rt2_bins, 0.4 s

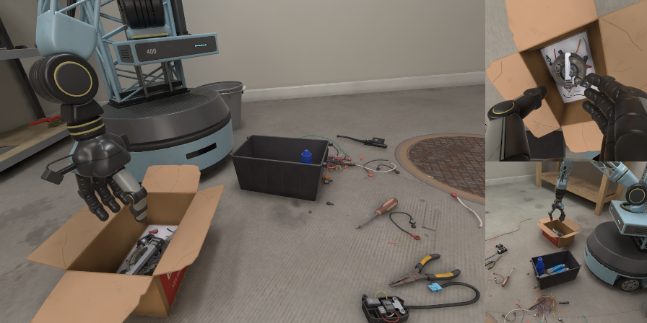R 580 -366 212, 5 6 -100, -95 -31 -6, 69, tips 0 -47 176, 30 45 178, 0 45 178, -30 45 178. Camera 1108 -442 532, -70 55 -45, 65 75 -9

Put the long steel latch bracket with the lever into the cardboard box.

0 128 128 150 128 128 128 139 128 128 128 128 128 128 128 128 128 128 128 128
